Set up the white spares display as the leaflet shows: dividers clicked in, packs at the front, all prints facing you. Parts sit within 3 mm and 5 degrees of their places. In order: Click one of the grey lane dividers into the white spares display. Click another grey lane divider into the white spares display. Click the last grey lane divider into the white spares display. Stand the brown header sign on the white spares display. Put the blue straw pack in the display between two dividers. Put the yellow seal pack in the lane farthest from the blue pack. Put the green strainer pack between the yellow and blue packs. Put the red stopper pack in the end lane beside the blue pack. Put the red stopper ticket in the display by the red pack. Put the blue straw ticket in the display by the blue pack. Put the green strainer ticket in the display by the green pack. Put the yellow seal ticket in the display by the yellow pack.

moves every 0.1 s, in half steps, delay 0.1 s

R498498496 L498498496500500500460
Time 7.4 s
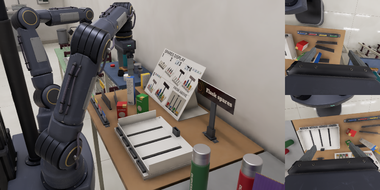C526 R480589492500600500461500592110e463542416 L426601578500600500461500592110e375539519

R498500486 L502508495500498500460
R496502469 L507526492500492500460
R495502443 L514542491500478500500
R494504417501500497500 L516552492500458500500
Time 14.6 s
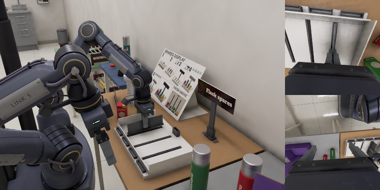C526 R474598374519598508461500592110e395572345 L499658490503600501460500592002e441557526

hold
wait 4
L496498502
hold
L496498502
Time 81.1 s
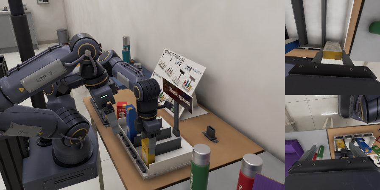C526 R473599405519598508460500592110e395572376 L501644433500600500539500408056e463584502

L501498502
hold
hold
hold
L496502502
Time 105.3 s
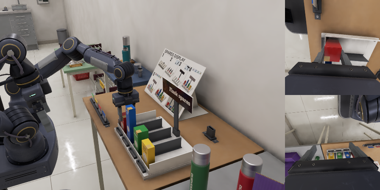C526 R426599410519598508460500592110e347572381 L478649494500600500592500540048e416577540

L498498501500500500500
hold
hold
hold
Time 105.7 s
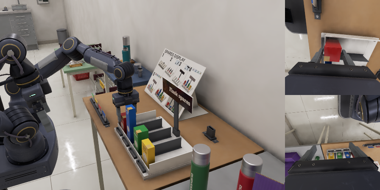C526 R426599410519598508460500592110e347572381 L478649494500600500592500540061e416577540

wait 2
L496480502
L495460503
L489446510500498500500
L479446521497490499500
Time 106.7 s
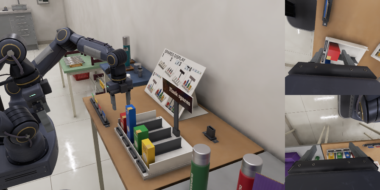C526 R426599410519598508460500592110e347572381 L470636502503600497581499558061e406565549

L448512560495432494500
L447516560495432494500
L447516562497434493500
L446516565498432492500
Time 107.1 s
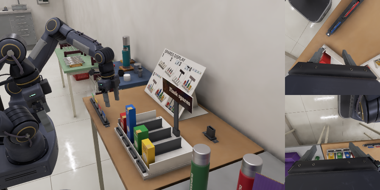C526 R426599410519598508460500592110e347572381 L460638514508600496548500587066e392555560

L448514564498432492500
L446514568498432492500
L444518568500436491500
L444526568503440492500
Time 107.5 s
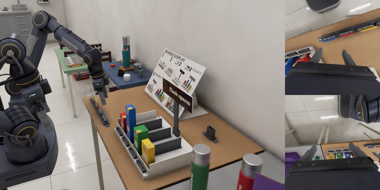C526 R426599410519598508460500592110e347572381 L449642528516599500498500600066e377547562

L456536552502460495500
L471544533501480497500
L486534518500492500500
L495516504
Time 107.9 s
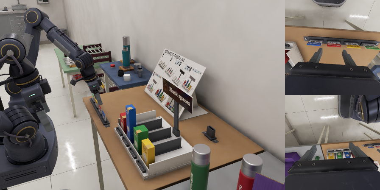C526 R425598410519598508460500592110e347572381 L438650541520598508462500592066e370545562

hold
L500500500
hold
L498500501
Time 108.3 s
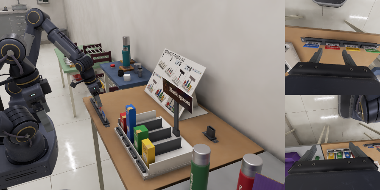C526 R426598410519598508460500592110e347572381 L438652542520598508461500592066e371545562

hold
hold
L500510500
L500520500
L498526501
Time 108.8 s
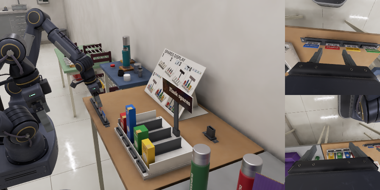C526 R426598410519598508460500592110e347572381 L438653542520598508461500592066e372545562

L498528501
L498524501
L498520501
L498512501
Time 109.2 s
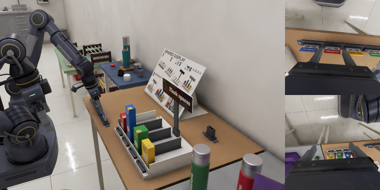C526 R426598410519598508460500592110e347572381 L438659542519598508461500592066e376547561

L498504501e504504505
Le501504506
L498500501
hold
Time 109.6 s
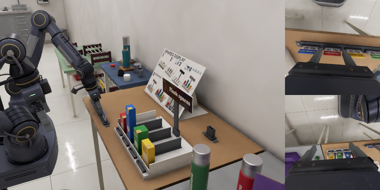C526 R426598410519598508460500592110e347572381 L438661542520598508461500592066e377548562

L498500501500500500486
hold
hold
hold
hold
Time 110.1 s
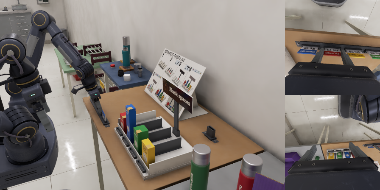C526 R426598410519598508460500592110e347572381 L438661542519598508461500592055e377548562

hold
L500484500
L498468496
L497460484
L492464464
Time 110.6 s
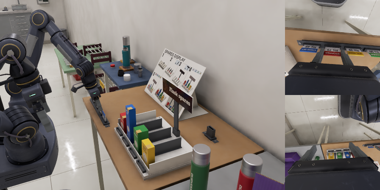C526 R426598410519598508460500592110e347572381 L438659542519598508461500592055e375547562

L493470433497500499500
L495480405495500498500
L515486396492500497500
L539486395489500496500
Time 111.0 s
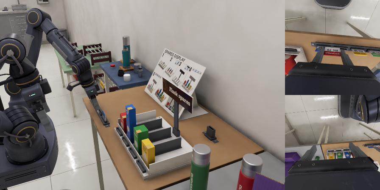C526 R426598410519598508460500592110e347572381 L437651528520598507461502592055e374545557

L562488402492500497500
L573488415495500498500
L581490418
L582494424e570540456
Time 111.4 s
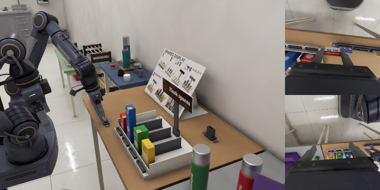C526 R426598410519598508460500592110e347572381 L449649506522598501461507592055e386548548

L573502435
L561510447
L541518465
L521522484
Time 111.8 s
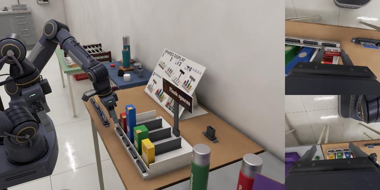C526 R426599410519598508460500592110e347572381 L463649493522598501461508592055e400557538

L507518497
L500510500
L498504501499500498500
hold
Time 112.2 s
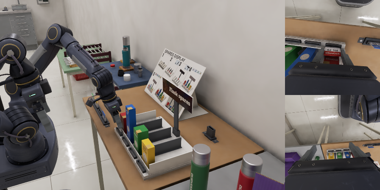C526 R426598410519598508460500592110e347572381 L468653489522598501461508592055e403560535

hold
hold
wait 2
L497500504498500501500
hold
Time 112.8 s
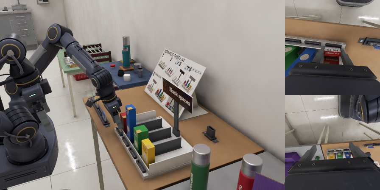C526 R426599410519598508460500592110e347572381 L468653489523597501461509592055e403560535

L496502502
L496504500
L496504502
L499504503
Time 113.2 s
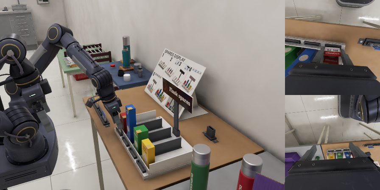C526 R426599410519598508460500592110e347572381 L468654489522598500461509592055e403560536

L499504503
L497504504503500501500
L496506502508500503500
L497508499511500504500
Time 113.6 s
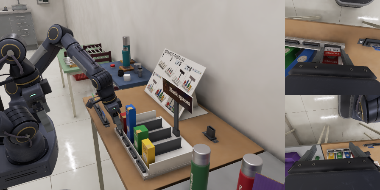C526 R426598410519598508460500592110e347572381 L468655490522598501461507592055e404560535

L499508498511500504500
L500506500
L498506501503500501500
hold
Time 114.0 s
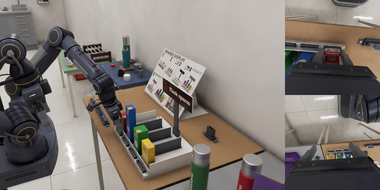C526 R426599410519598508460500592110e347572381 L468657489519598507461501592055e405562531

L498500501
L498500501
hold
hold
L498500501500500500511
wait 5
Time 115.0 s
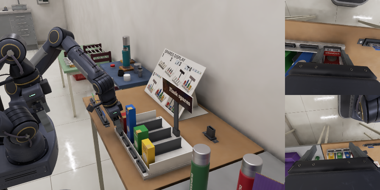C526 R426599410519598508460500592110e347572381 L468658489519598508461500592055e406563531

hold
hold
L498488501
L498472501
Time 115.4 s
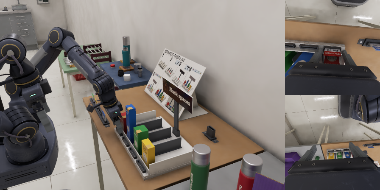C526 R426599410519598508460500592110e347572381 L468658489519598508461500592066e406563531

L492462506
L483462517
L471470538501500497500
L455480565504500489500
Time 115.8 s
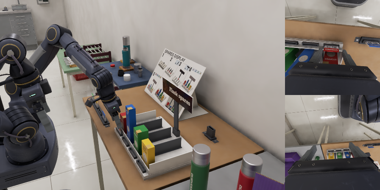C526 R426599410519598508460500592110e347572381 L467652490519598508461500592066e402559533

L445490585506500484500
L442496593508500483500
L441500596507500486500e432462548
L445502585
